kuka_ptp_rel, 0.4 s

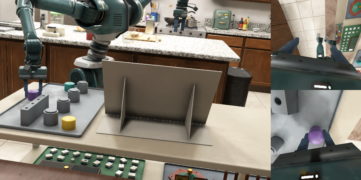R joints 71 128 -112 99 -83 53 14, 70 -633 43, -1 0 -100, -73 -68 0, 46. L joints -22 127 34 117 123 -80 42, 372 282 310, 0 0 -100, 0 -100 0, 110. Torso joints 450. Base. Camera 1040 -1583 494, -43 85 -29, 88 47 8

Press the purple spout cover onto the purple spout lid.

R: PTP_REL {A1 -3.80, A2 2.05, A3 10.95, A4 11.59, A5 -2.75, A6 6.22, A7 11.13}
R: GRIP(36.2)
L: PTP_REL {A1 -0.13, A2 0.10, A3 0.01, A4 0.08, A5 -0.05, A6 0.16, A7 0.12}
SET_torso({t1 1.0})
